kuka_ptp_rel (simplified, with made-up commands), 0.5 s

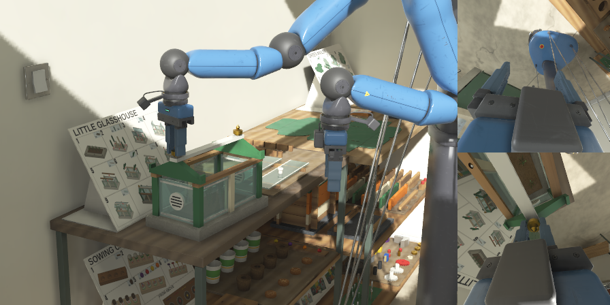R joints -29 44 50 0 -94 165, 602 75 226, 0 0 -100, -69 72 0, 25. L joints 15 -35 142 0 -107 -15, 211 251 216, 0 0 -100, 0 -100 0, 94. Torso joints 836. Base. Camera 338 1846 734, 7 -96 -28, -100 -7 1

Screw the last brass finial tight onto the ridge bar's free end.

R: PTP_REL {A1 -0.07, A2 -0.36, A3 0.62, A4 -0.07, A5 -0.16, A6 -1.59}
R: GRIP(35.4)
L: PTP_REL {A1 0.02, A2 -0.10, A3 0.06, A4 0.00, A5 0.06, A6 -0.02}
